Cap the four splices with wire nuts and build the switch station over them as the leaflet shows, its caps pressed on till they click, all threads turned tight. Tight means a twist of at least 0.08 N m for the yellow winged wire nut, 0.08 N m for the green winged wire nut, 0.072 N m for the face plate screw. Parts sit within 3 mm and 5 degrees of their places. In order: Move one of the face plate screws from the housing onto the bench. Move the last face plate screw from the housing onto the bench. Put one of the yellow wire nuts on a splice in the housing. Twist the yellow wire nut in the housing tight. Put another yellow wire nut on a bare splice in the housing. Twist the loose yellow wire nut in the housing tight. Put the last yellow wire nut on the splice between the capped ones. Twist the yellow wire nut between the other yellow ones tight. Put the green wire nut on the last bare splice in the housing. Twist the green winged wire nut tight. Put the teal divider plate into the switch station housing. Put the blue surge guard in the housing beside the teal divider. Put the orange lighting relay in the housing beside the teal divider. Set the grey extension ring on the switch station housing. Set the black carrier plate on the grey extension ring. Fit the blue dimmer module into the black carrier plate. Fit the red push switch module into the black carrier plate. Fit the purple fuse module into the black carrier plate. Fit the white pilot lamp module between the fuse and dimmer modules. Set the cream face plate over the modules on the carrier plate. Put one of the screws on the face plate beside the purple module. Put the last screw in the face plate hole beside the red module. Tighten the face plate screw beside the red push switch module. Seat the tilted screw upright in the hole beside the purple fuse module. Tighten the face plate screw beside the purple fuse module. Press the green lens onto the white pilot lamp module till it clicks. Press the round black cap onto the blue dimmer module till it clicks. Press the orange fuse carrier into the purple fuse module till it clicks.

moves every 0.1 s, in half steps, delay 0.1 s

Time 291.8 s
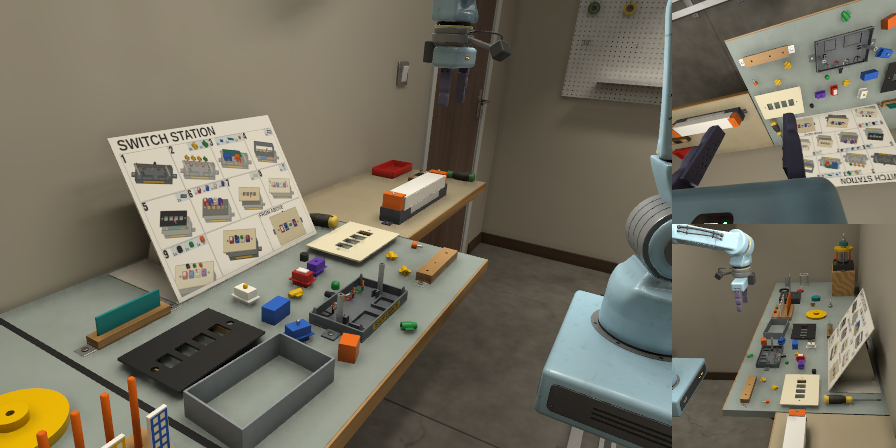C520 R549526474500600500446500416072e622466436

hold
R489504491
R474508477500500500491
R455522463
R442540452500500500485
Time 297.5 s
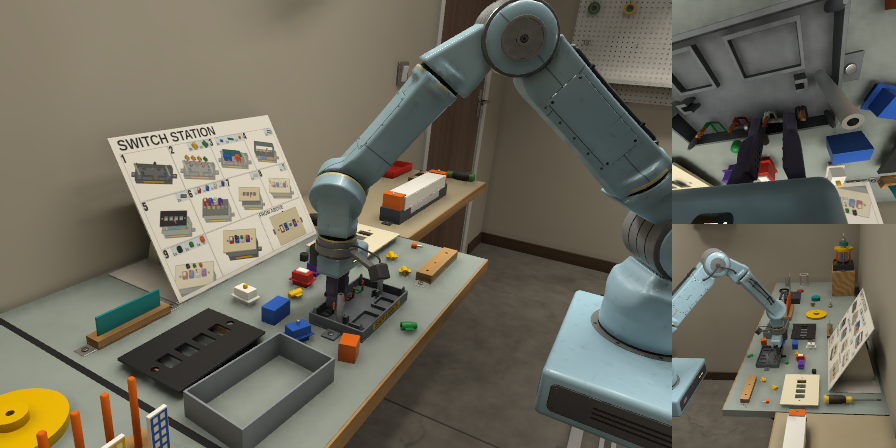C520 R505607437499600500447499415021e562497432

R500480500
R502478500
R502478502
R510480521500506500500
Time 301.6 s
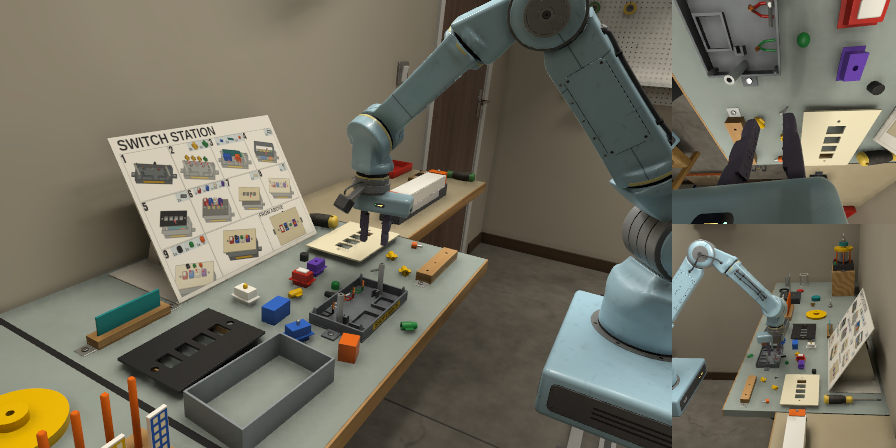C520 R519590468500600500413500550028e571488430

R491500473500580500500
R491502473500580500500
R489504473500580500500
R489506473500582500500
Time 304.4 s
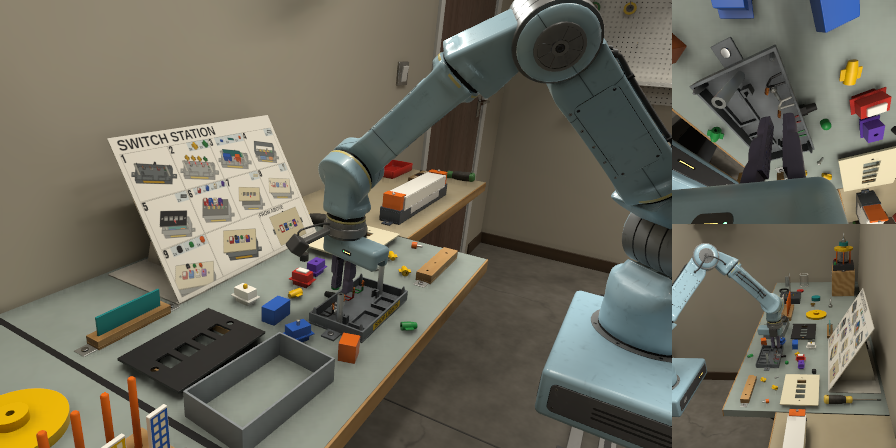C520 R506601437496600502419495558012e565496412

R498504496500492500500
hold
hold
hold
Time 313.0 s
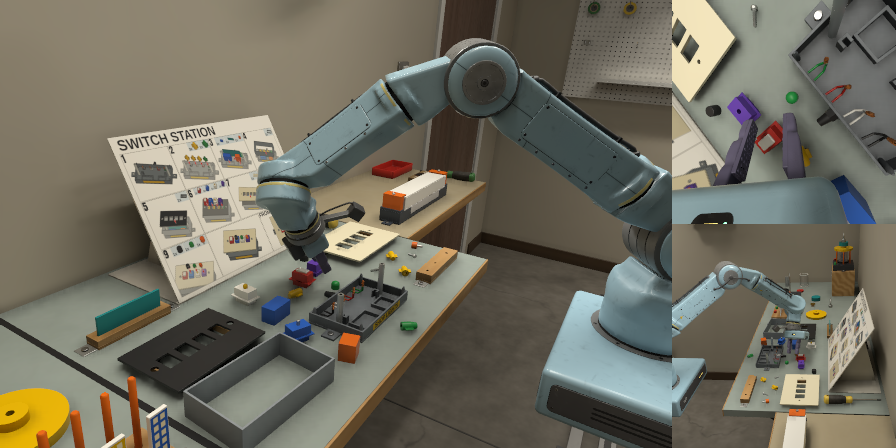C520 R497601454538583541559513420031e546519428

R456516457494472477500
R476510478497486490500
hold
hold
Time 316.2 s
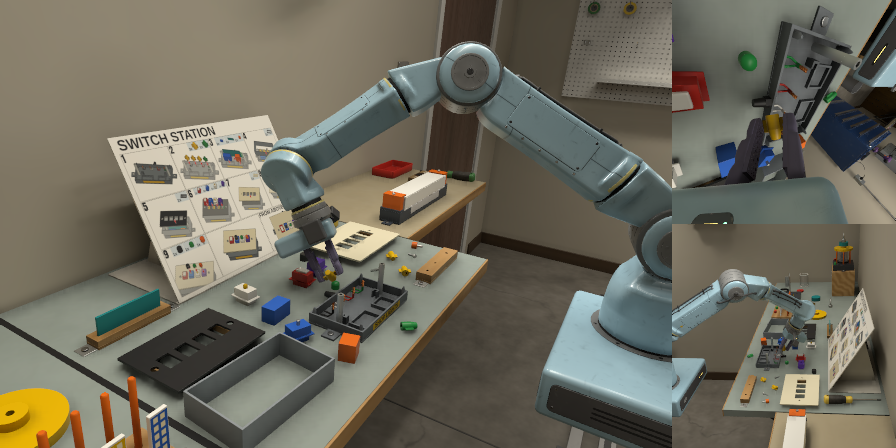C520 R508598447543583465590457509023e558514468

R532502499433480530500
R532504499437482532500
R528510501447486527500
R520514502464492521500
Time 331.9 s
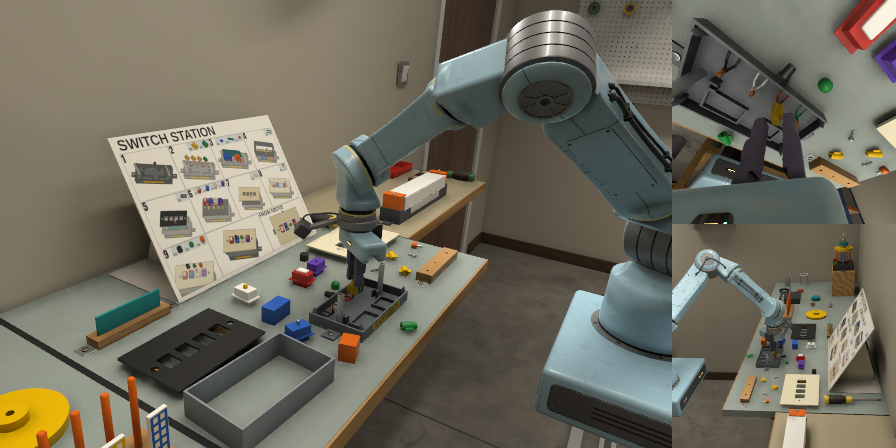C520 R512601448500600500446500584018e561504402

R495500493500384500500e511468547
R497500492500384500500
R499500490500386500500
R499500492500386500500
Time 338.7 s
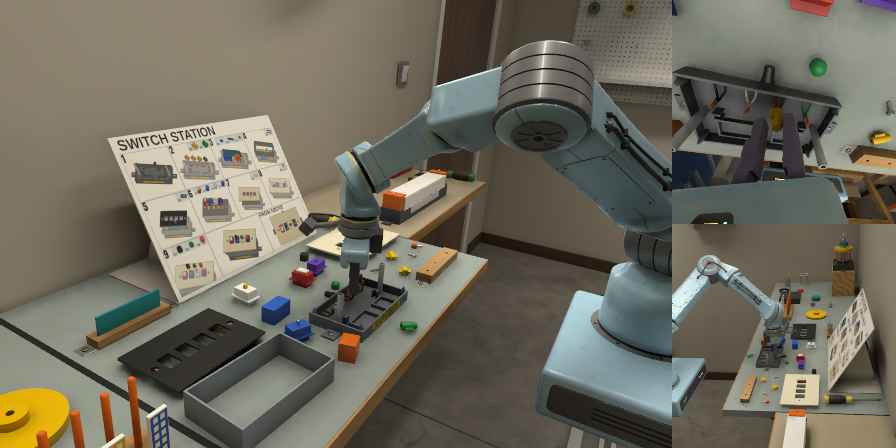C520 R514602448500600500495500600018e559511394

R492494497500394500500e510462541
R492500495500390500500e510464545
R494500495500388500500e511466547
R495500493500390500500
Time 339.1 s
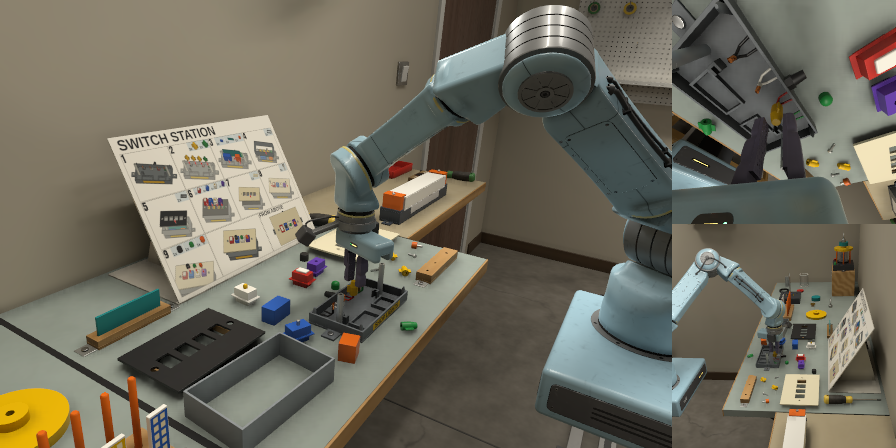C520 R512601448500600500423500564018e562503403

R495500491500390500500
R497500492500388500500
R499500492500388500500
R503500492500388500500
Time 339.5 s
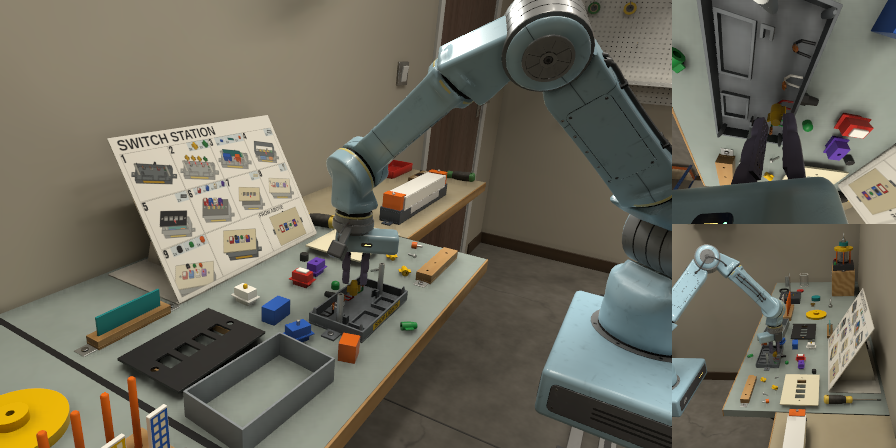C520 R511601446500600500401500486018e564497413

R505500492500388500500
R505500492500390500500
R507500493500390500500e509486533
R507502495500398500500e507488531
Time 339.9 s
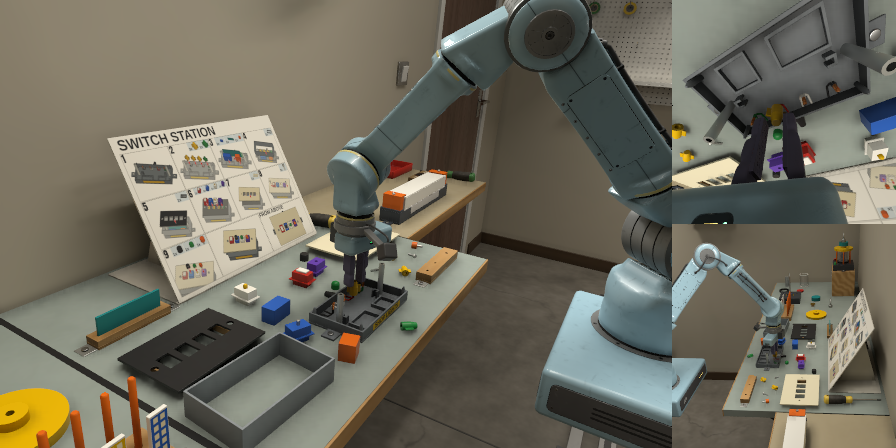C520 R512601444500600499444499417018e567493422

R506508497502412500500
R504516500502448500500
R502520500500484500494
R502516502
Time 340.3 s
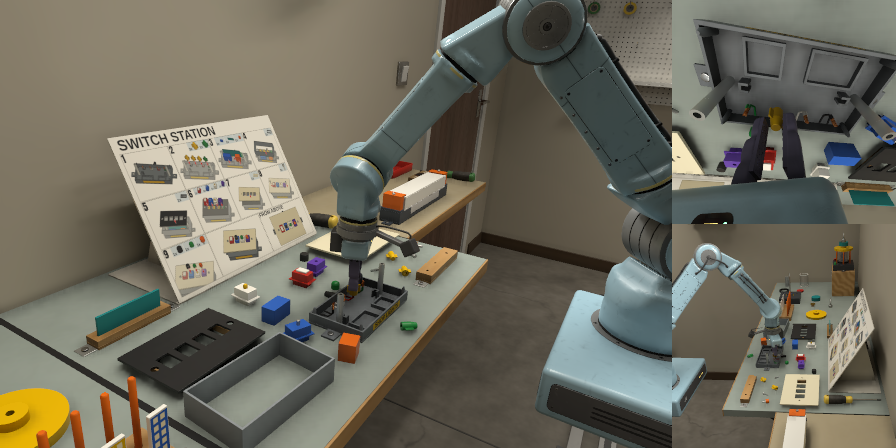C520 R513604444500600500483500401018e566493427

R501506506500506500500
R498502502500536500500
R496502502500572500497
R496502504500596500500
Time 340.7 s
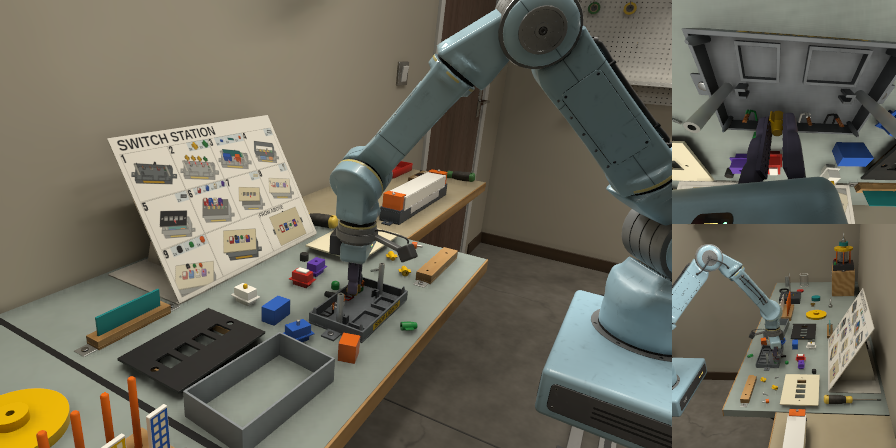C520 R513605444500600500458500409013e565494424

R496502504500606500500
R497502506500610500500
R497502506498612500500
R499502506498612500500e487526450
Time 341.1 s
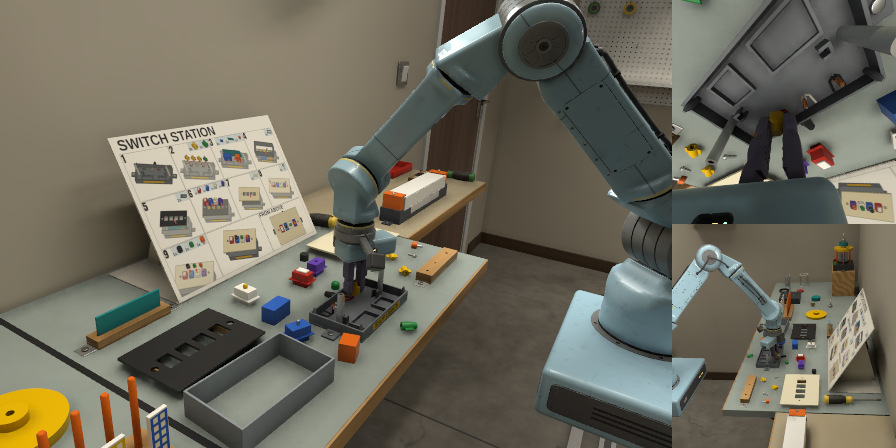C520 R512605445500600500406499466013e563497416

R499502508500610498500
R501502506500610498500
R503502506500612500500
R505502507500610500500
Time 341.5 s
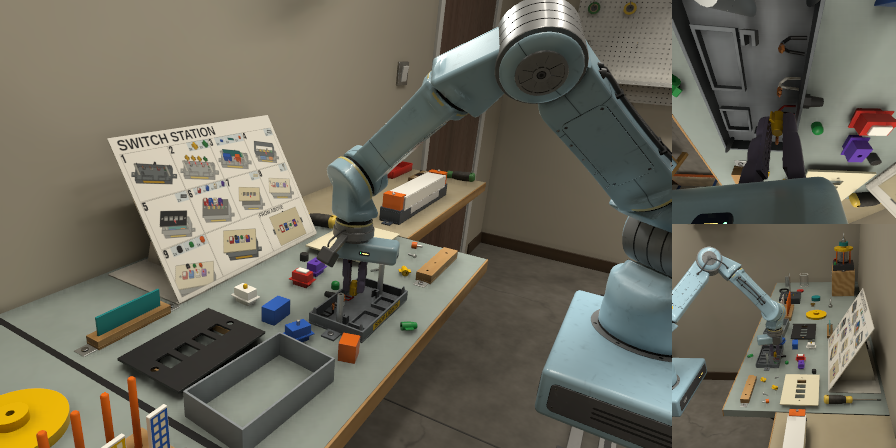C520 R512605447500600499411500546013e561503405

R506502505500610500500
R506502505500612500500
R508502503500608500500
R508502501500600500500
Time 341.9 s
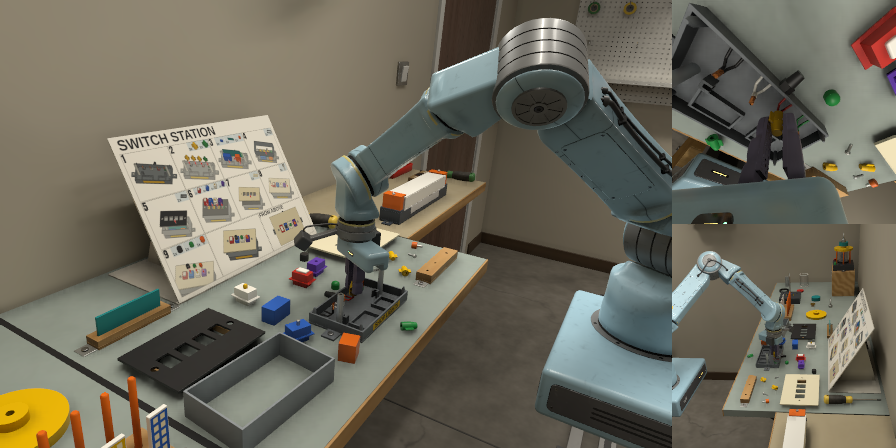C520 R513605448500600500471500596014e559510396

R504502498500586500500
R502502498500554500500
hold
R500502498500508500505
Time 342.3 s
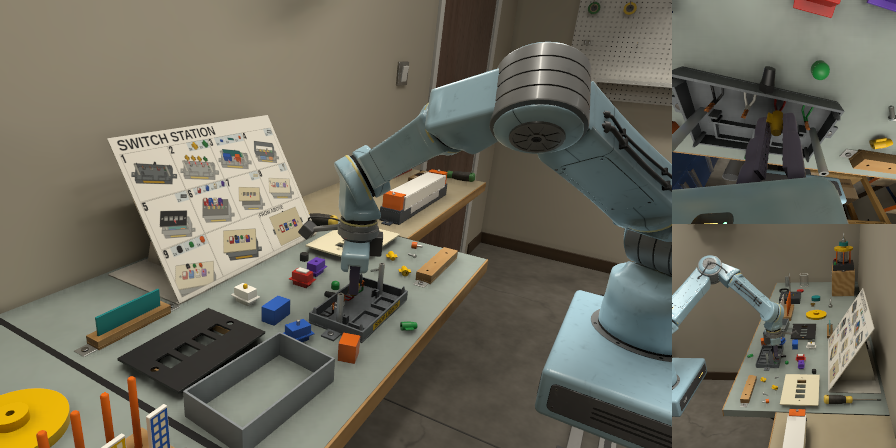C520 R514605448500600500510500600015e558514392

hold
hold
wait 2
R502500500500506500510
R502500500500504500506
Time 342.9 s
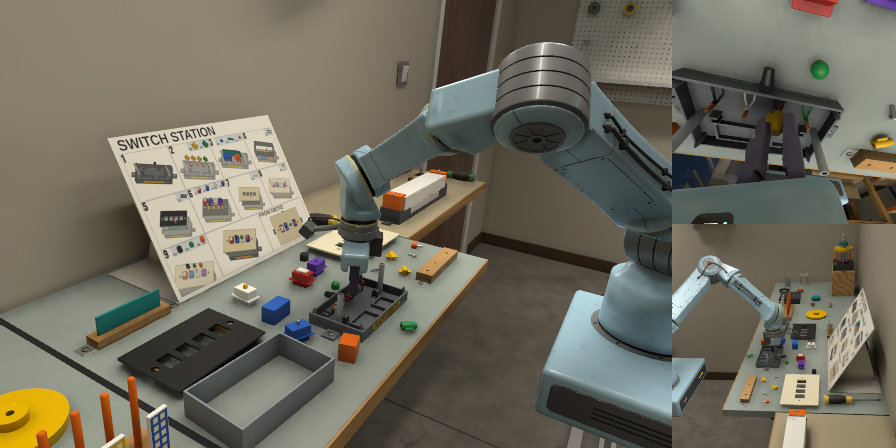C520 R514605448499600500510500599017e558514392

R502492500500500500500
R502482500498494498500e504494500
R500474500498490498500
R502468502498486500500
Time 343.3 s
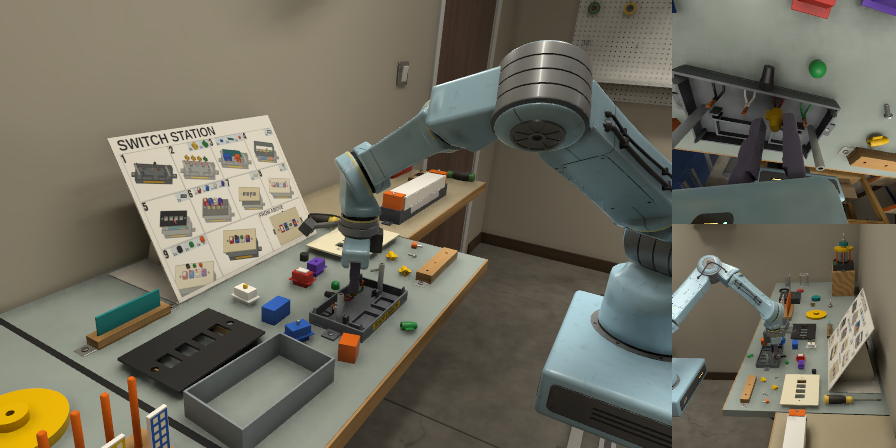C520 R514602448500600500506500600021e559513392

R509462513494480501500
R518462524486470503510
R529468537473450505500
R536478544465434509500
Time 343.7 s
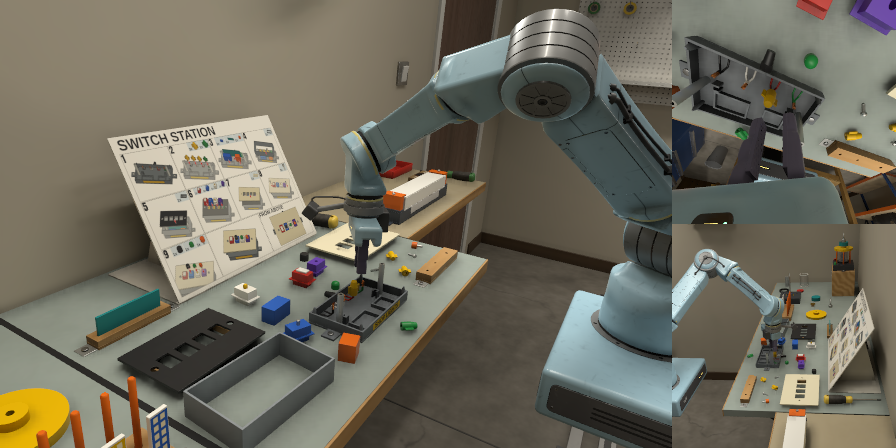C520 R517594453499599489481511598021e562502404

R537486548460428514500
R536492546460428520500
R536496546459430526500
R534500544461434528500
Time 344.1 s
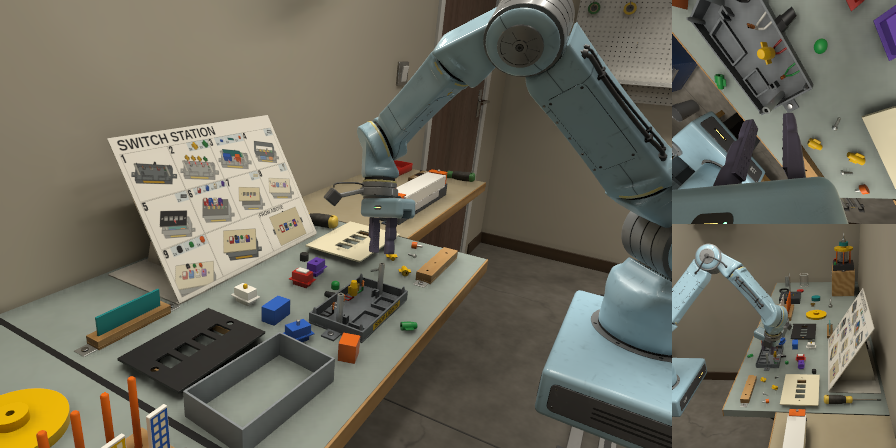C520 R525592463499591460433530568031e565494434

R536506544460436534500
R536512546460438540500
R537520548459442546500
R537528548461446548500
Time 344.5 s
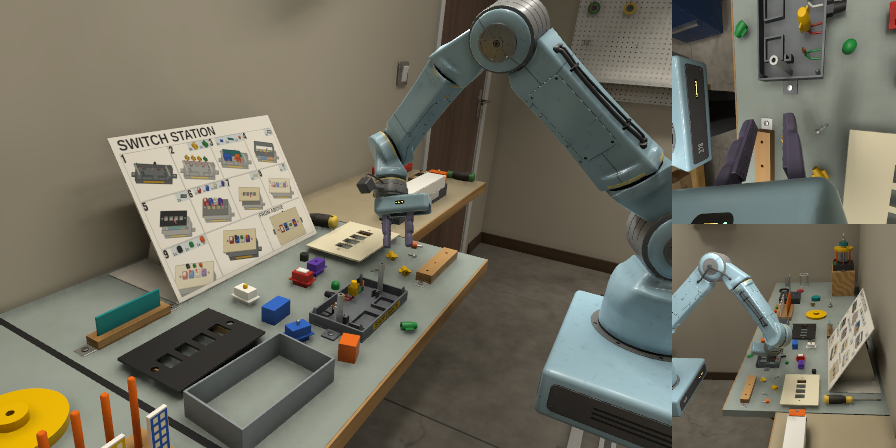C520 R533595473500575434404518521031e568498461

R530542539472460537500e503550595
R520550526484478523500e492548562
R509536513493490511500
hold
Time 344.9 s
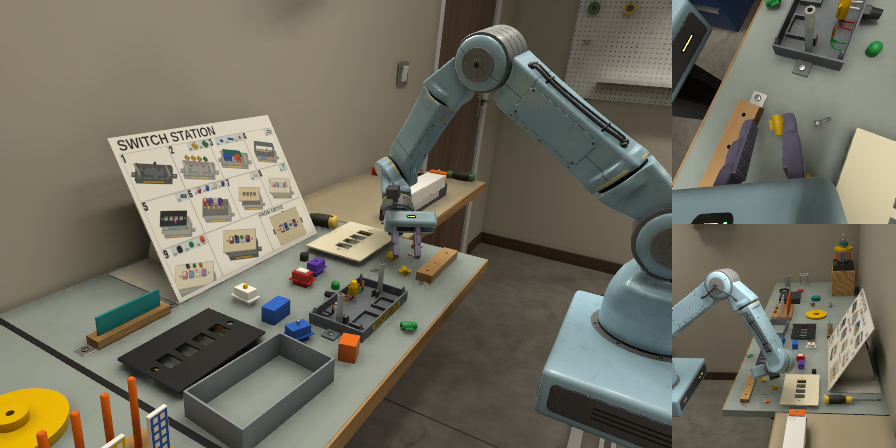C520 R538603479500564423400500500031e568507476

R502500498500500500500
hold
hold
R500500500
hold
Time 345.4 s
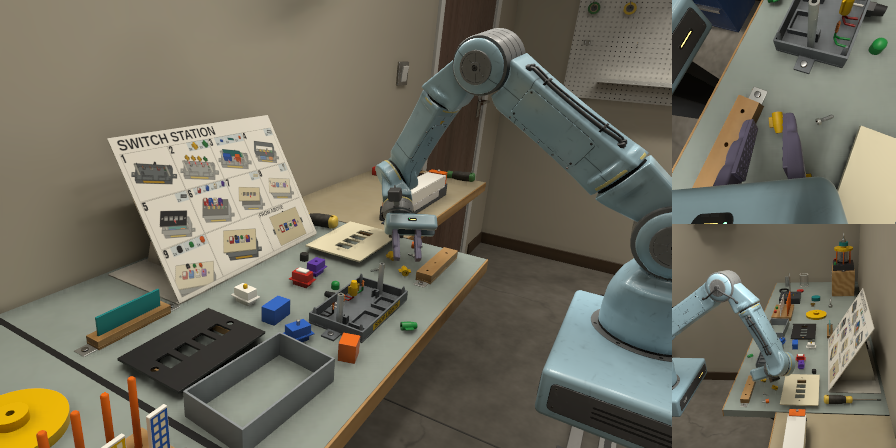C520 R538603479500564423400500500031e568507476

hold
R498512498
R499524494502498502500
R497528490
R499526490
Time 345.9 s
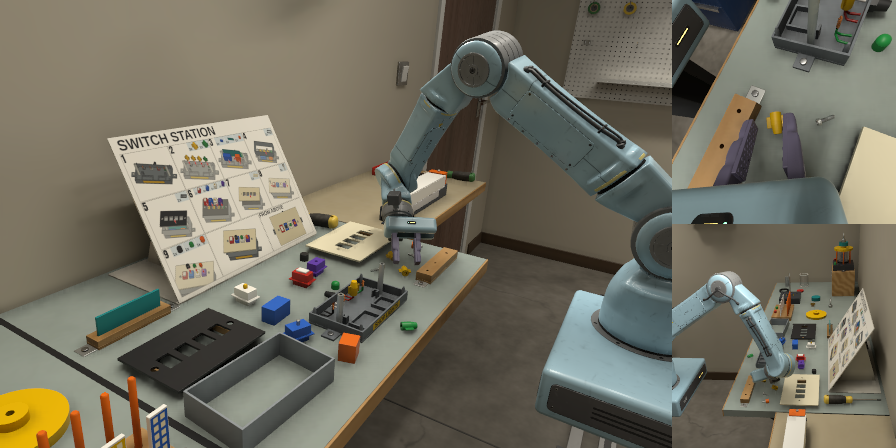C520 R538607478500564424400499499031e566509476

R501516494
R500506498500500500469
hold
hold
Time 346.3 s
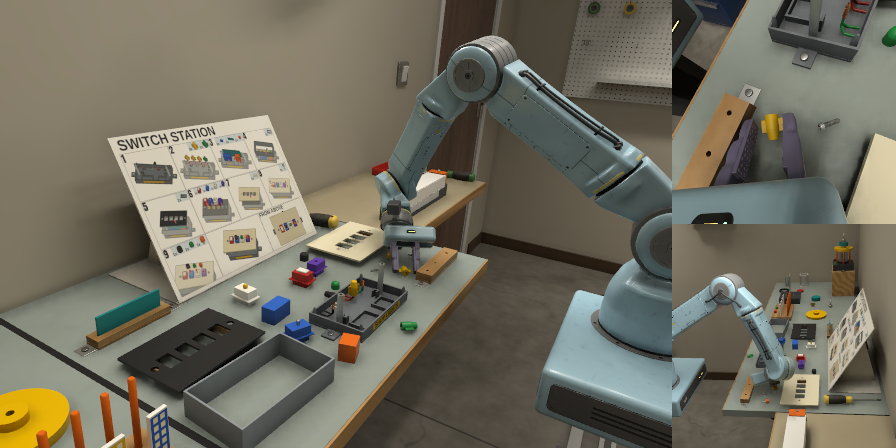C520 R538609477500564424400499499028e565510477

R500500500
hold
hold
R500498500
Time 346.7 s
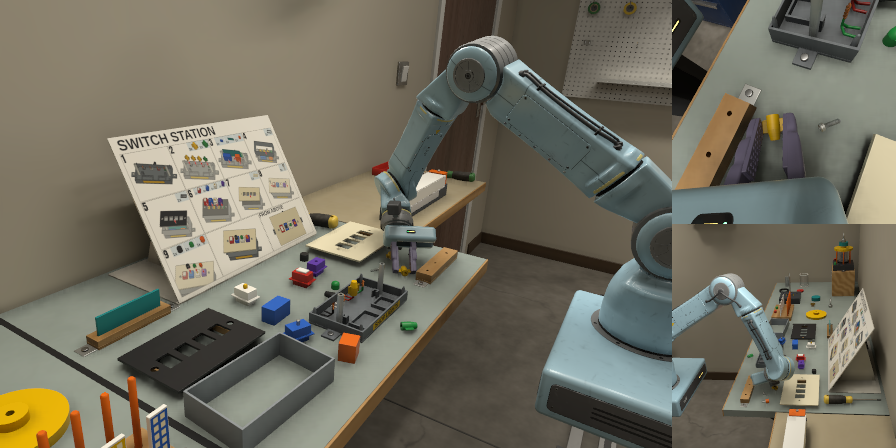C520 R538609477500564424400499499023e565510477

R500490500
R500478500
R496460496502496504500
R491444487501488512500
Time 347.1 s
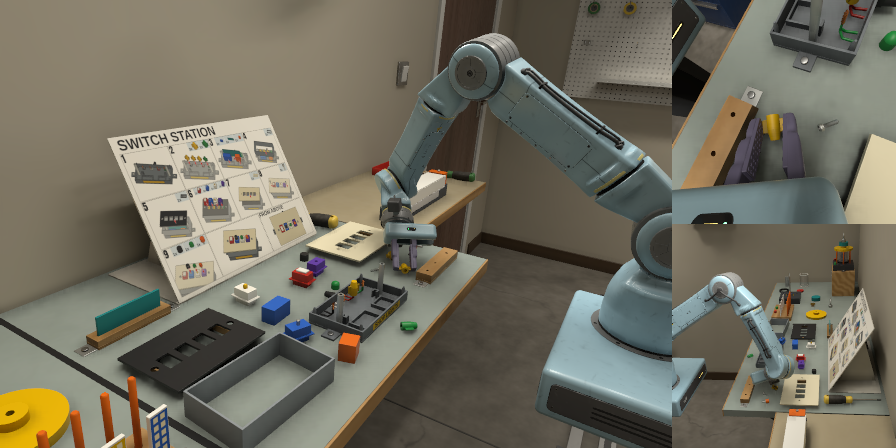C520 R538606477500565424400499499023e567507475

R482440474503468532500
R475446463503450551500
R474460461502442559500
R472470461502440560500
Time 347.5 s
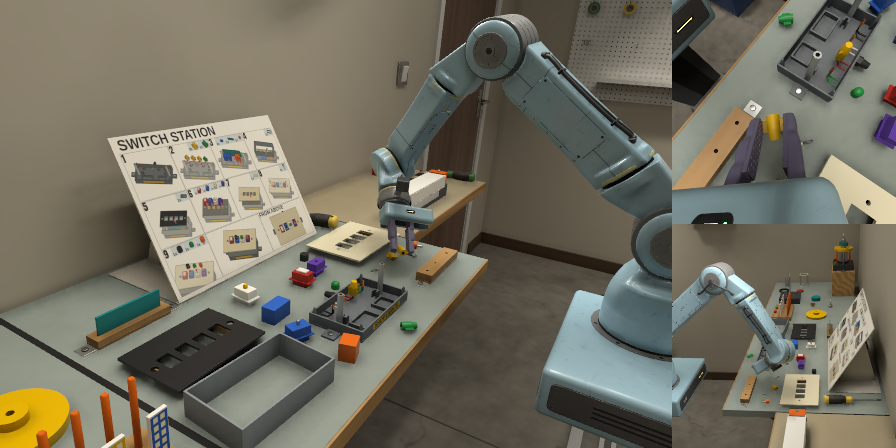C520 R533594471503566425408472472023e573498472

R473478463502440559500
R475484463502440559500
R473488463502438559500e505492492
R473490465500436558500
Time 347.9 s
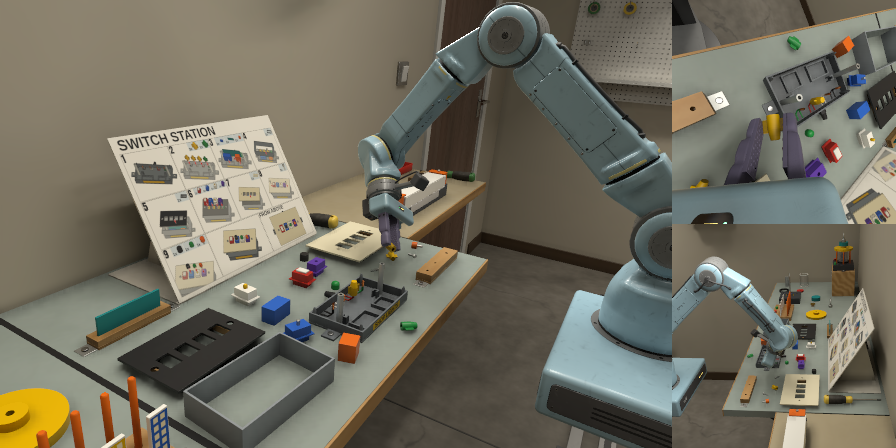C520 R528590463506569428451439437023e575496471

R475494465500436556500
R475496467498436556500
R475496463499436554500
R475500463497436552500
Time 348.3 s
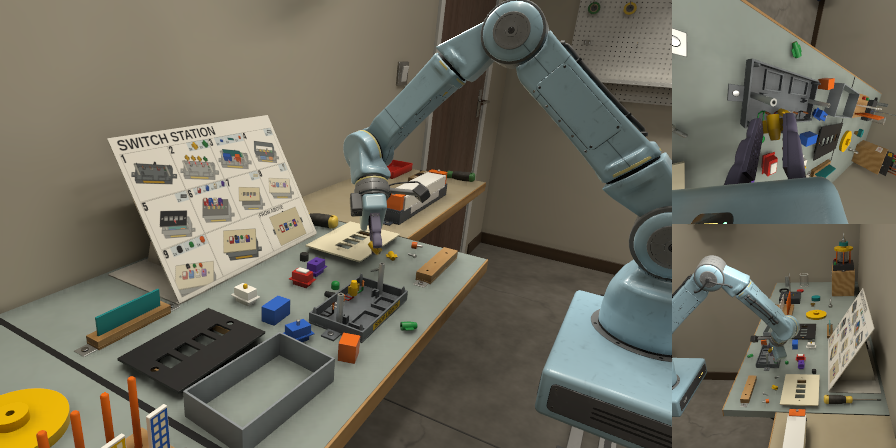C520 R522588455510572432513431429023e575496472

R475502465497434554500
R475504467495434554500
R475504463495434552500
R475506463495434550500
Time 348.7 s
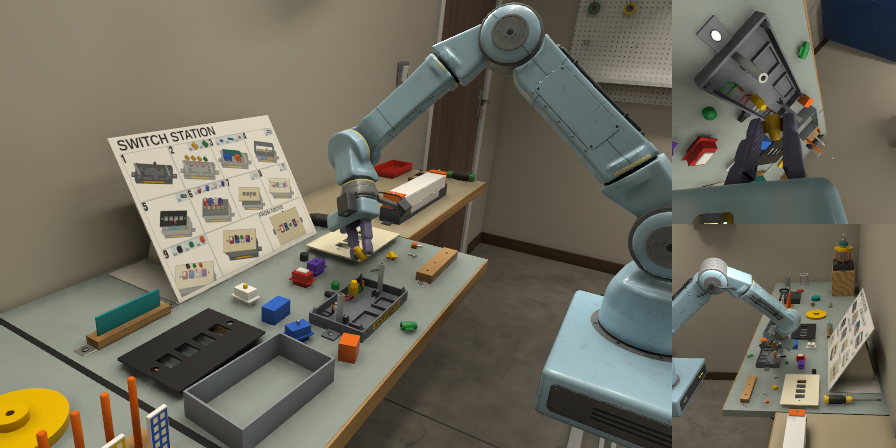C520 R517589447513575435570446452023e573499474

R473510463493432550500
R473516465491432549500
R473522463491432549500e475532506
R474528461491434547500e470536503
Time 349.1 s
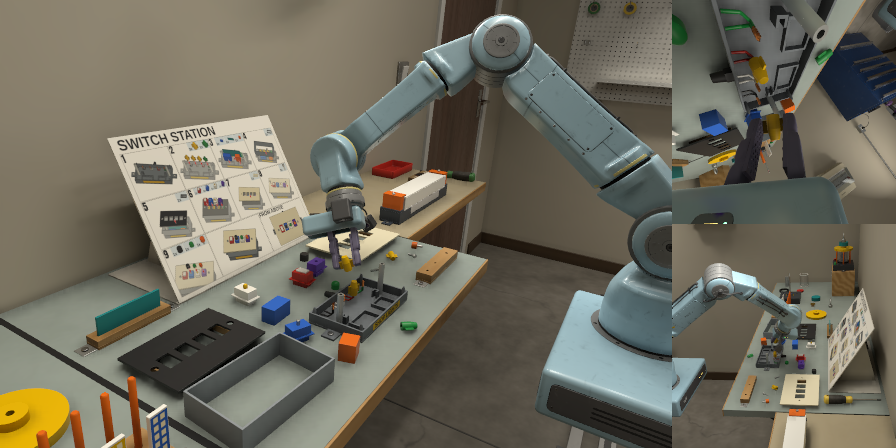C520 R511591439517577439597477498023e569505476

R477540466492450535500
R484548478496470520500
R491532489499486510500
R496510496500496504500
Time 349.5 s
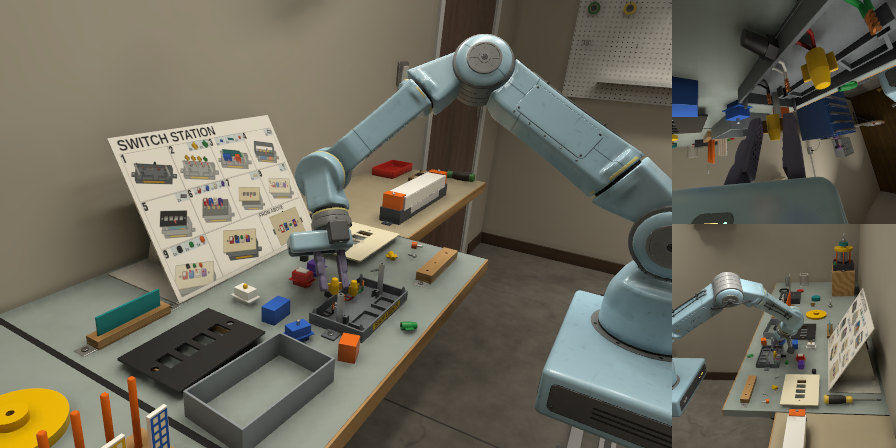C520 R507600433519579441595500531023e563513477

hold
hold
hold
hold
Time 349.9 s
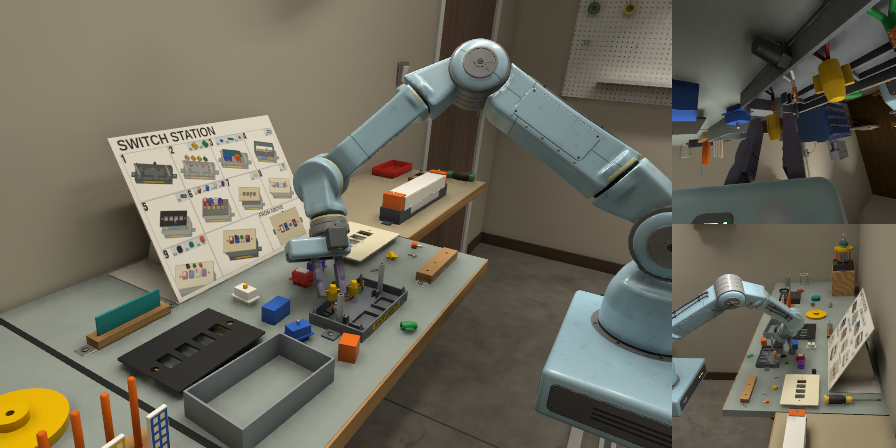C520 R507600433518579441595501531023e563513477

R502504498496500498500
R504510498494500497500
R504512498
R502510498
R500506500
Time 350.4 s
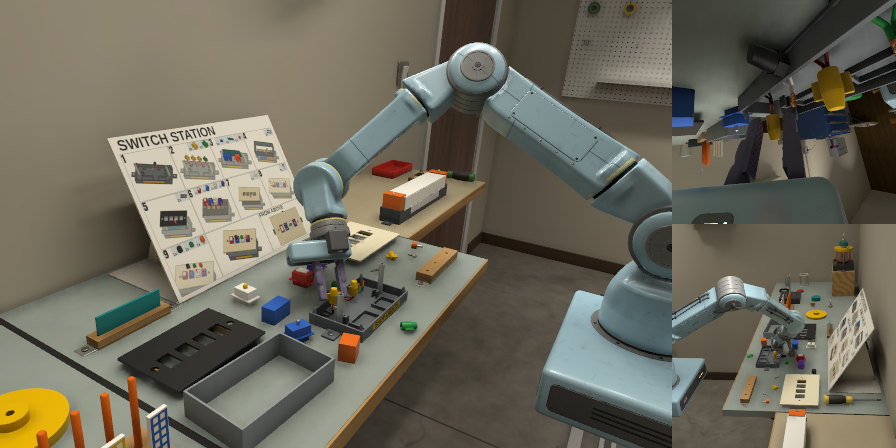C520 R507602432519577439595501531023e563515478

hold
R500500500
hold
hold
R500506500
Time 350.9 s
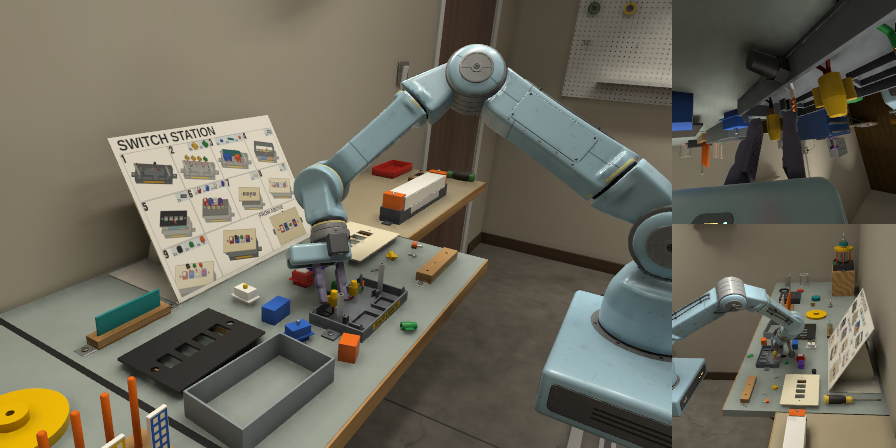C520 R507602432519577439595501531023e563515478

R500510500500500500510
R500508500500500500506
hold
hold
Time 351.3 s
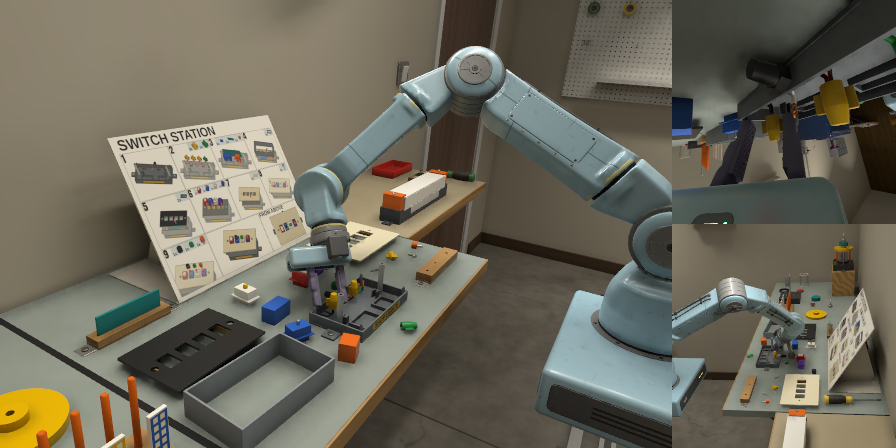C520 R507604432519577439595501531029e562516479

R500498500
R500488502
R499480506500498502500
R499482506505488511500
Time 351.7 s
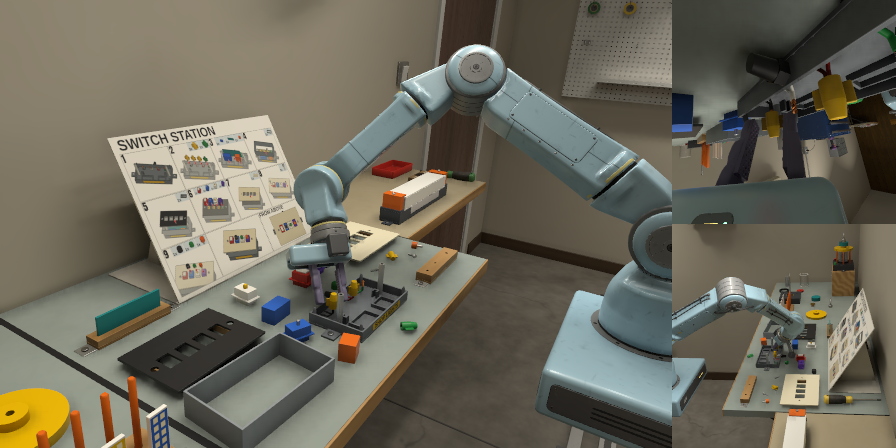C520 R507602433519577439595502532029e563515479

R498488502510476521489
R498494498517462532500
R496498502520452538500
R496498502524444539500
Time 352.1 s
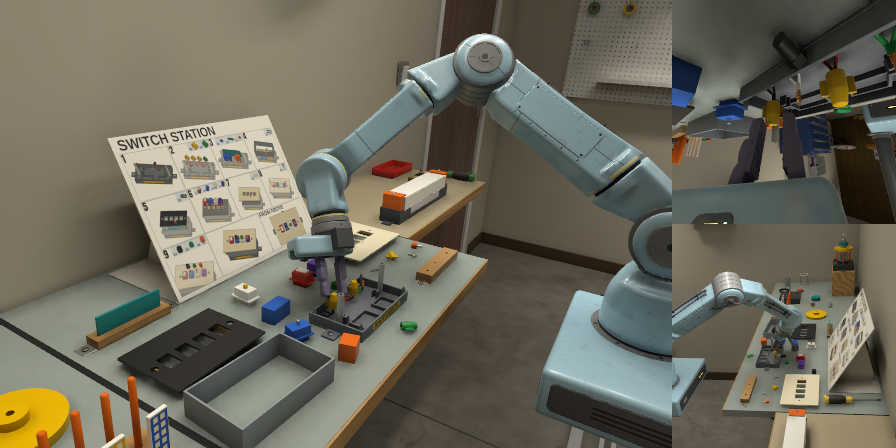C520 R507600433515587453581516556018e565509475

R494498501527442537500
R494498501527440533500
R494498503529438529500
R496498504530438525500
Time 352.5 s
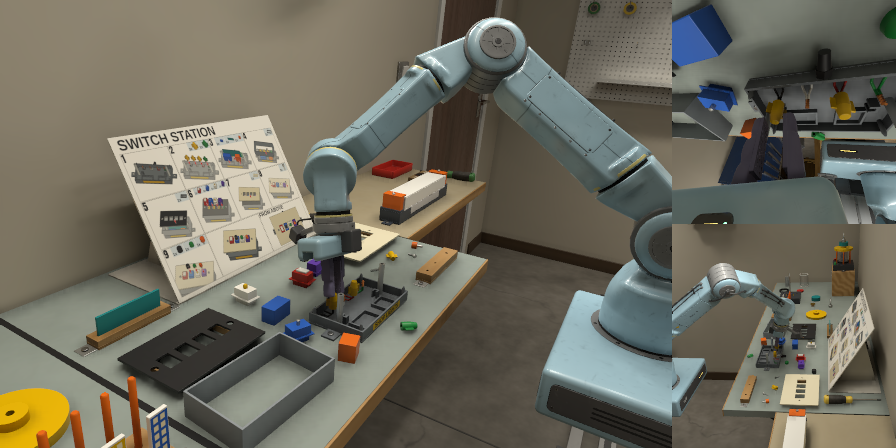C520 R506600434507597477543517589018e566503468

R496498502530440521500
R496500502525450514500
R496502500519462508500
R498500502512480503500
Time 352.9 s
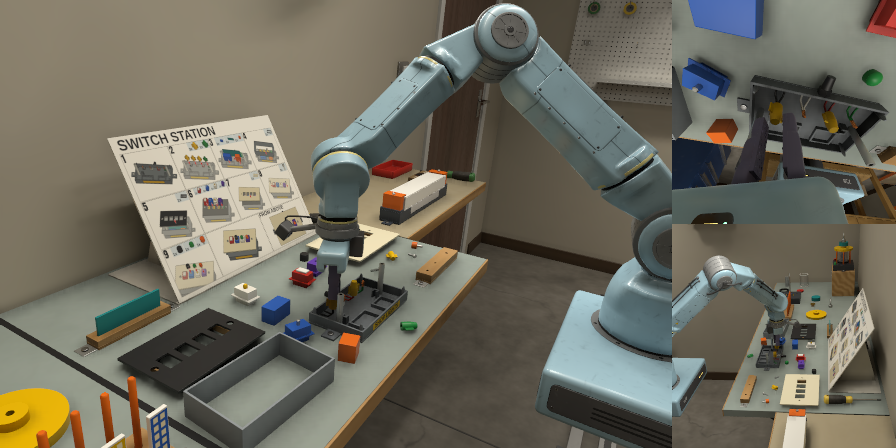C520 R505600434500600497505503600018e566500460

hold
hold
hold
hold
R500512500500518500500
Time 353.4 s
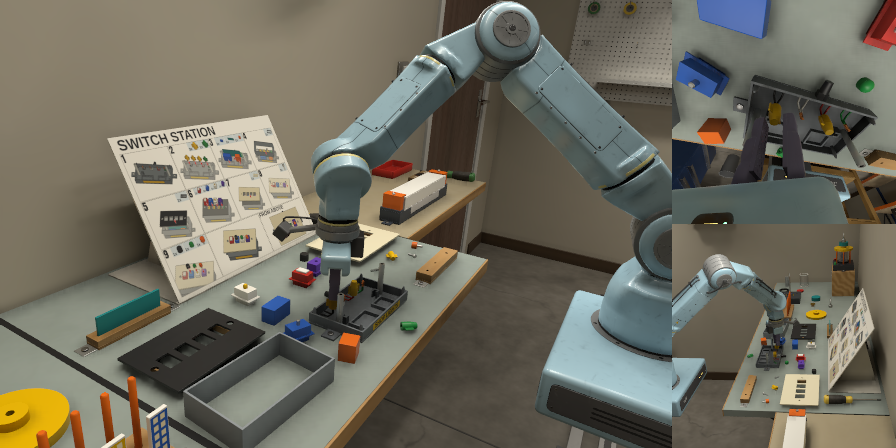C520 R505600434500600499503501600018e566499460

R500522498500532500500
R500520496500524500500
R500512498500508502494
R500504498
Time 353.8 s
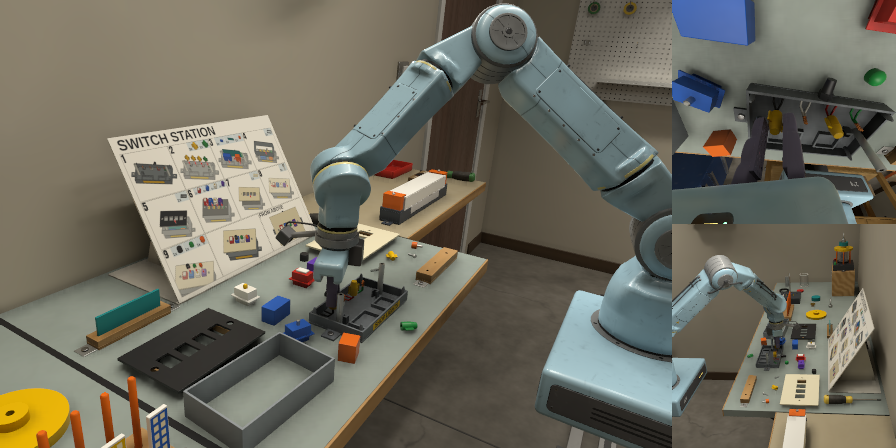C520 R505603434500600499519501598018e564500458

R500502498500506500500
R502502500500538498497
R504504498500574500500e501488468
R506504499500598500500
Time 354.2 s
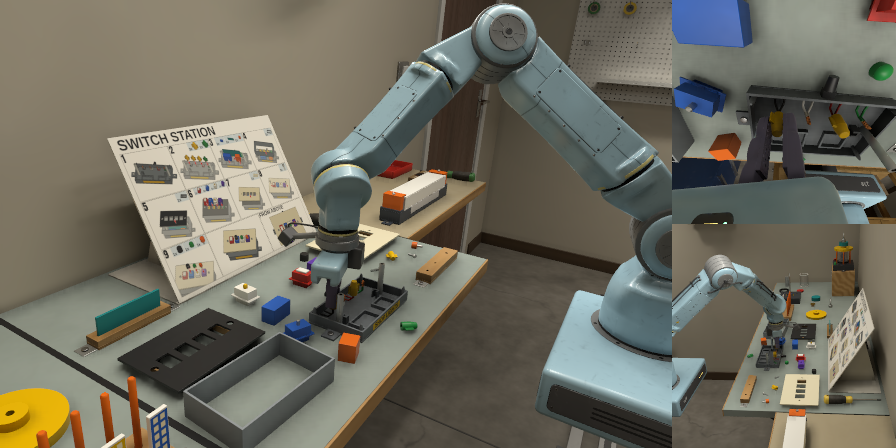C520 R505603433500600499537501593013e564499455

R506504497500608500500
R505504494500614498500
R503502494500614498500
R501502494500614500500
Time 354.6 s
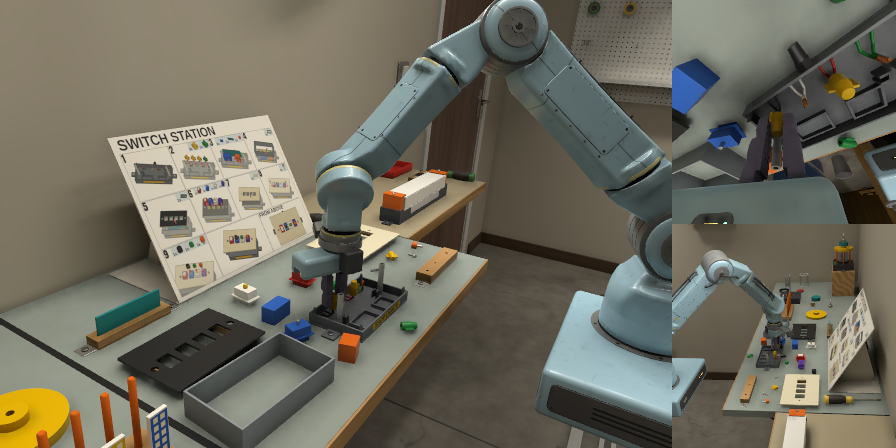C520 R506604432500600499593501537013e564496446

R499502492500614500500
R497502494500616500500
R495502493500614500500
R495502493500614500500e495498447
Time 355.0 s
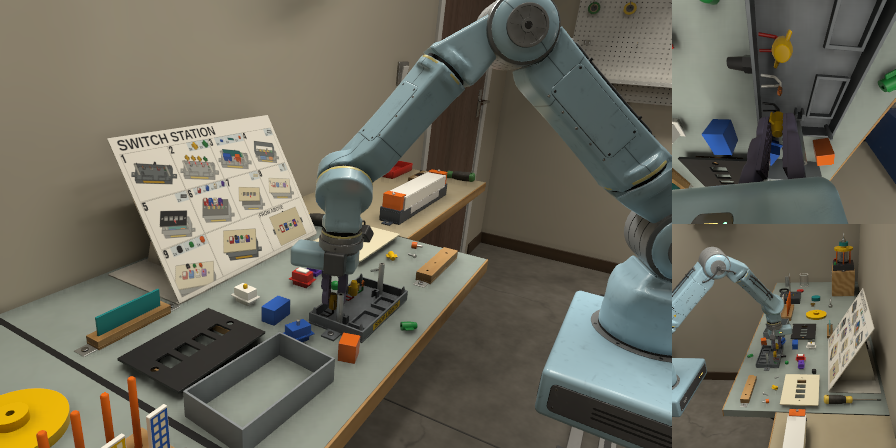C520 R506604431499600499589500454013e564495437

R492502495500614500500
R492502497500614500500
R490502499500614500500
R490502501500614500500
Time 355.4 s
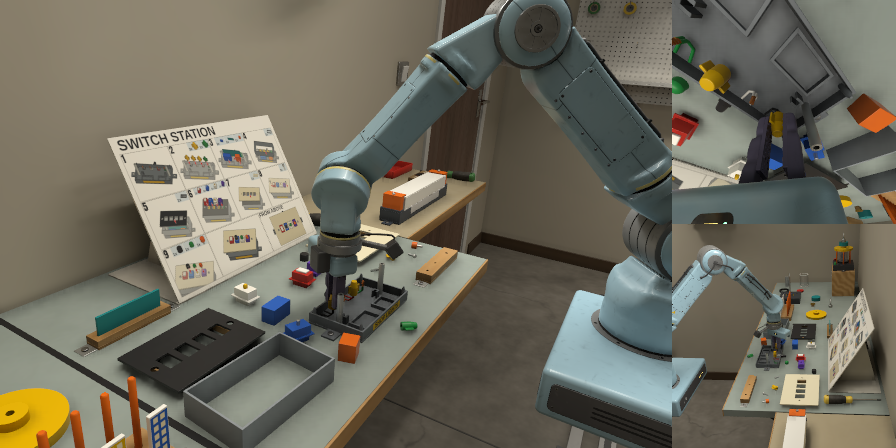C520 R505604430499600499524499403013e564495427

R490502501500614500500
R490502503498614500500
R491500505498614500500
R491500507500616500500
